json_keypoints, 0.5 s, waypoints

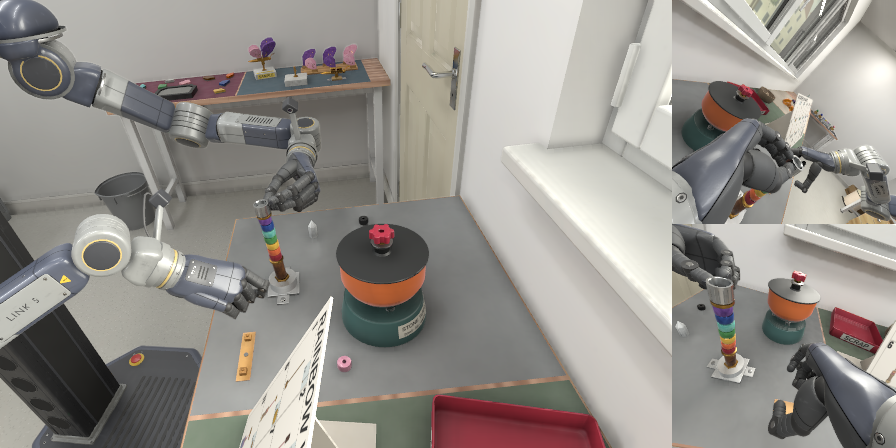R 503 -78 94, 1 37 -93, 100 -1 1, 29, tips 16 17 107, 16 78 108, 6 44 74, -10 40 66, -22 39 60. L 547 55 203, -56 -81 -17, -82 57 -1, 0, tips 16 -40 122, 23 -57 125, 6 -52 123, -10 -41 61, -21 -40 55. Base. Camera 769 -540 585, -15 80 -58, 99 12 -8
{"right": {"points": [502.1, -122.4, 205.2, 479.1, -77.5, 93.6, 527.7, -77.9, 94.0], "thumb": [15.7, 16.9, 106.5], "index": [16.1, 77.5, 107.6], "middle": [6.3, 43.6, 74.1], "ring": [-9.9, 39.9, 66.2], "little": [-21.6, 39.0, 59.6]}, "left": {"points": [614.0, 152.4, 223.7, 539.0, 60.4, 203.4, 555.5, 49.1, 203.6], "thumb": [15.6, -39.8, 122.5], "index": [23.1, -57.4, 124.8], "middle": [5.8, -52.0, 122.9], "ring": [-9.9, -41.2, 60.9], "little": [-21.3, -40.1, 55.2]}, "base": [0.0, 0.0, 0.000]}

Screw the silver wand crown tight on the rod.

{"right": {"points": [502.2, -122.6, 205.1, 479.3, -77.7, 93.6, 527.9, -78.1, 94.0], "thumb": [15.5, 16.9, 106.7], "index": [16.8, 78.2, 108.1], "middle": [6.3, 43.6, 74.2], "ring": [-9.9, 39.8, 66.2], "little": [-21.4, 39.0, 59.7]}, "left": {"points": [612.8, 151.5, 222.9, 520.6, 71.4, 202.4, 571.5, 36.4, 202.9], "thumb": [14.7, -20.5, 124.5], "index": [23.9, -77.2, 125.3], "middle": [6.5, -79.6, 124.7], "ring": [-9.9, -41.1, 62.7], "little": [-21.2, -39.1, 56.7]}, "base": [0.1, 0.0, 0.000]}
